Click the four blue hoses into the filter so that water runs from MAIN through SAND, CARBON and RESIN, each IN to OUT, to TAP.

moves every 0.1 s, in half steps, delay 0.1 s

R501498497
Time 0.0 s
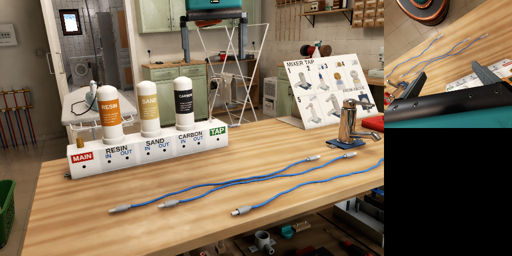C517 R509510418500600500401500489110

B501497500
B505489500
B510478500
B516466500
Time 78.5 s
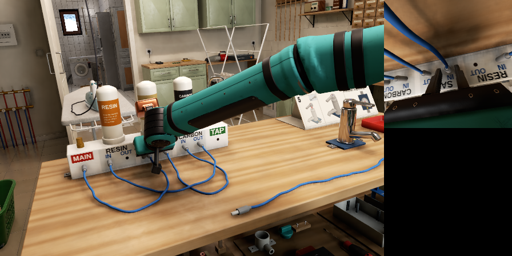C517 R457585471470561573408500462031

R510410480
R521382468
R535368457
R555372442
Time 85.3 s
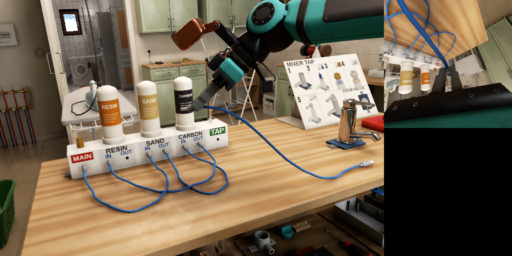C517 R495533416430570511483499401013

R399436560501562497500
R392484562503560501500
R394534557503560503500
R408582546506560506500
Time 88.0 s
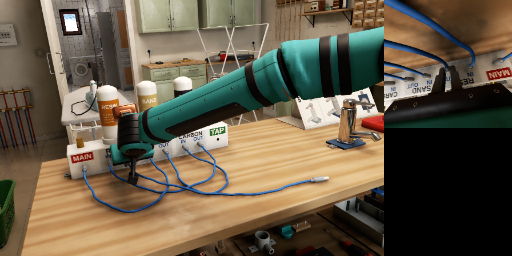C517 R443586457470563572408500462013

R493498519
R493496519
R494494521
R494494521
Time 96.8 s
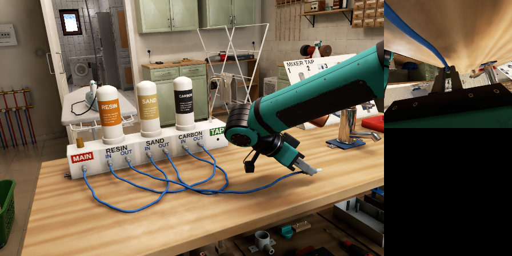C517 R569584430576563516479500598013

R448462553499438509500
R442476556497436511500
R441486557495436512500
R441492559493434511500
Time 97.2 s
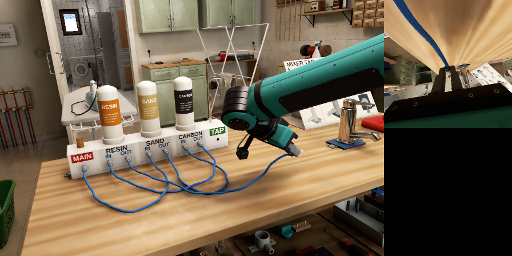C517 R560575438564566539447501585013

R439498557494434508500
R439500557496434506500
R439504557499434504500
R439504557503434501500
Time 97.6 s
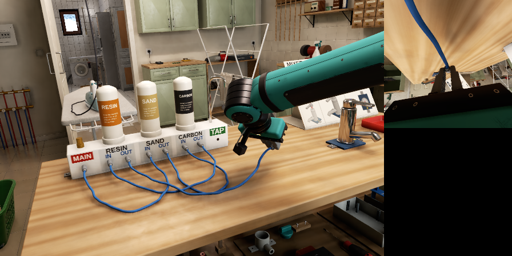C517 R548575450539571559416501554013

R441504557506434500500
R441506557511434501500
R443508558513434500500
R443510558513434502500
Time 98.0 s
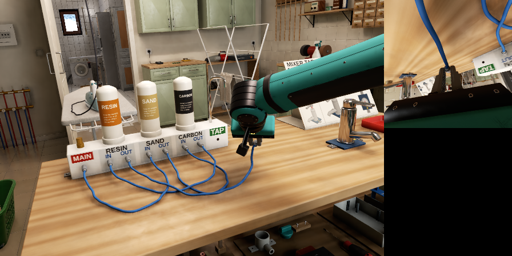C517 R537576461513569572401501516013

R445514558511436503500
R447522559509438503500
R454532565508444504500
R460540572506454504500
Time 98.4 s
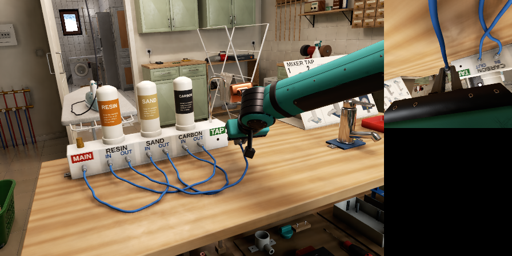C517 R526579472484564575402501478013

R467536574503470503500
R471524568
R480510555
R486502540
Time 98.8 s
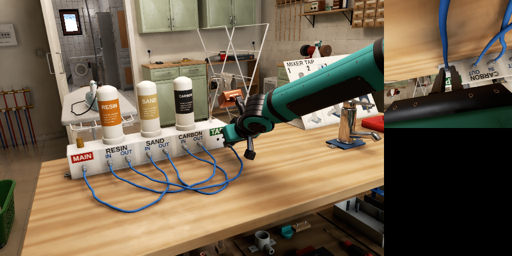C517 R521585483470562572408500462013

R494498521
R497498509
hold
hold
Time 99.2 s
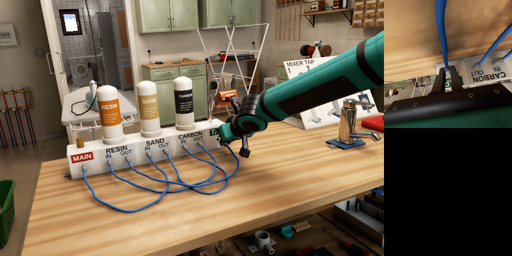C517 R518586489470562572408500461013

hold
R499496504
R495496512503500501500
R493496517
R493498519
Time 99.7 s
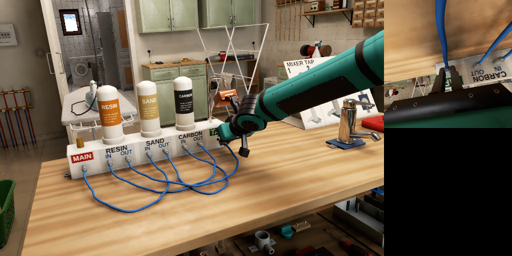C517 R518585490470562573408500462013

R493498519
R493498519
R493496519
R494496521
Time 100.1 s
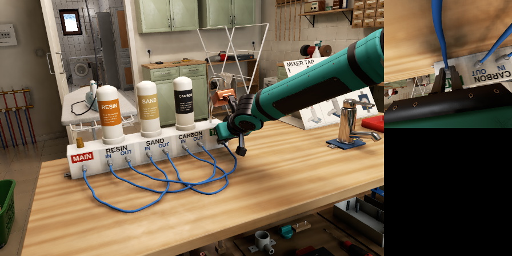C517 R516586493470562573408500462013

R494498521
R495498518
R493498519
hold
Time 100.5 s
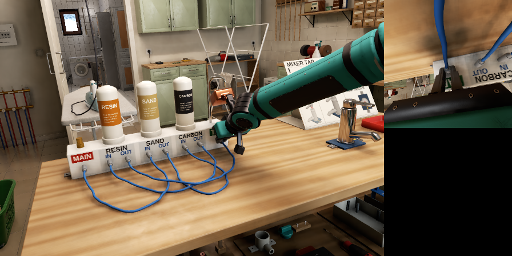C517 R515586496470562572408500461013

R498498507
R501498502
R502496499
R503496497
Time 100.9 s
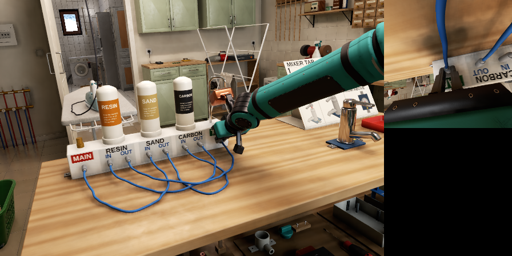C517 R515586496470562572408500461013

R503496497
hold
hold
hold
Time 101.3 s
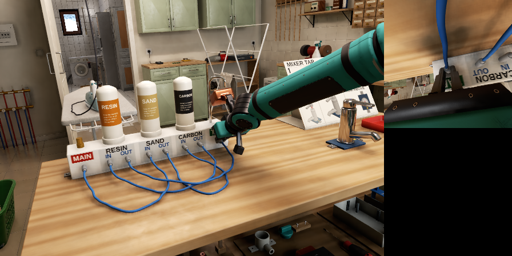C517 R515586496470562573408500461013

R503496497
R505494496
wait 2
R504494494500500500517
hold
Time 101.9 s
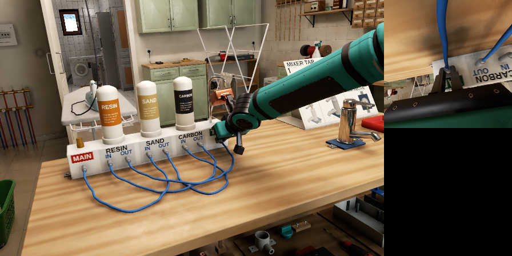C517 R515586496469562573408500461017

hold
R502498499
R502498499
R503488495
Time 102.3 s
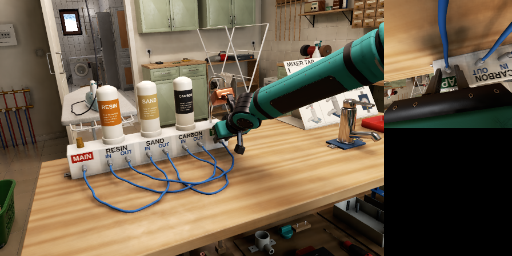C517 R516585495469562573408500461030

R506470486
R512444473
R519420460497500499500
R525398446488500495500
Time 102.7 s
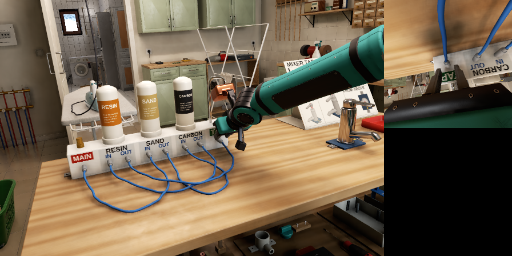C517 R517580493470562573408500461030

R527388439478500490500
R526388437471500488500
R523398440472500490530
R519414448476500491500
